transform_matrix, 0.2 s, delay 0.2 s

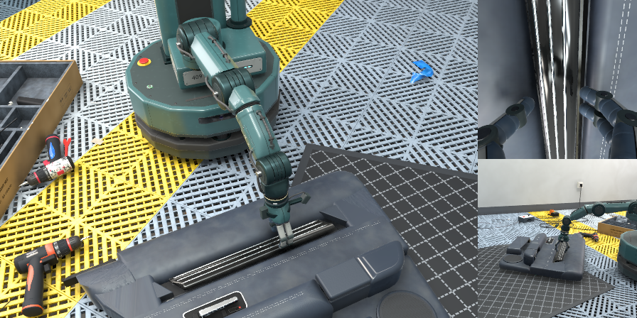R 660 50 91, 10 2 -99, 99 13 11, 45, tips 0 -31 122, 10 29 123, -10 29 123. Camera 1349 -188 1049, -72 15 -68, 26 96 -6
matrix: -0.135 0.985 0.105 0.660 0.991 0.133 0.023 0.050 0.009 0.107 -0.994 0.091; gripper: 0.045; thumb: 0.000 -0.031 0.122; index: 0.010 0.029 0.123; middle: -0.010 0.029 0.123

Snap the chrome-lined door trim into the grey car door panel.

matrix: -0.135 0.986 0.093 0.655 0.991 0.133 0.024 0.101 0.012 0.096 -0.995 0.087; gripper: 0.047; index: 0.010 0.030 0.123; middle: -0.010 0.031 0.123
